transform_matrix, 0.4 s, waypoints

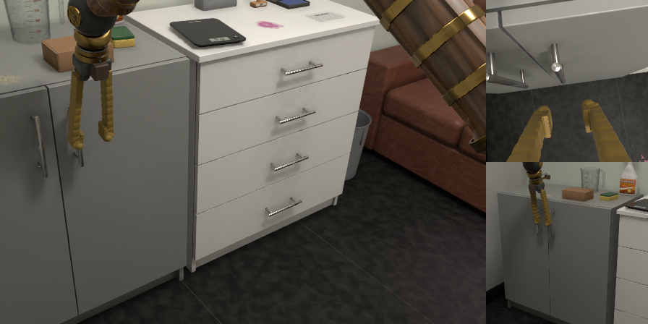R 581 963 759, 14 16 -98, 75 -66 0, 50. Camera -451 446 1392, 84 12 -52, 18 -98 7
matrix: 0.643 0.753 0.137 0.581 0.736 -0.658 0.159 0.963 0.210 -0.001 -0.978 0.759; gripper: 0.050

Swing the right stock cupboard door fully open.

matrix: 0.643 0.753 0.137 0.600 0.736 -0.658 0.159 0.988 0.210 -0.001 -0.978 0.736
